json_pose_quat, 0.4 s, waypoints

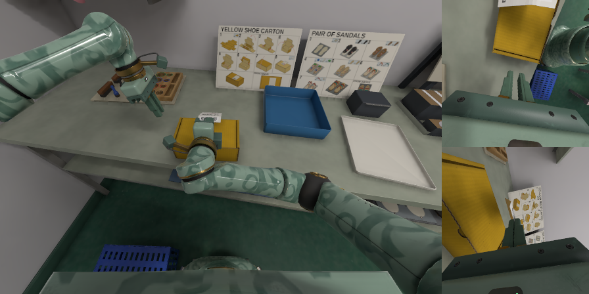R 517 37 167, 98 -5 -21, 21 -1 98, 0. L 564 205 173, -1 -22 -98, -100 5 0, 12. Base. Head 0 52. Camera 162 0 495, 61 0 -79, 0 -100 0
{"right": {"position": [0.517, 0.037, 0.167], "rotation": [0.455, 0.563, 0.538, 0.431], "gripper": 0.000}, "left": {"position": [0.564, 0.205, 0.173], "rotation": [0.079, 0.684, -0.721, 0.076], "gripper": 0.012}, "base": [0.000, 0.000, 0.000], "head": [-0.001, 0.908]}

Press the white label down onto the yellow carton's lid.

{"right": {"position": [0.518, 0.039, 0.162], "rotation": [0.457, 0.563, 0.536, 0.431]}, "head": [0.001, 0.908]}
